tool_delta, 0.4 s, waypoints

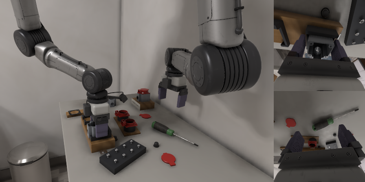R 152 239 659, 0 100 0, 59 0 -81, 94. L -122 310 536, 0 100 0, 43 0 -90, 69. Base. Camera 372, 1 30 95, 100 -4 0

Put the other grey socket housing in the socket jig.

R500500500 L502497470500500499500 B500500500
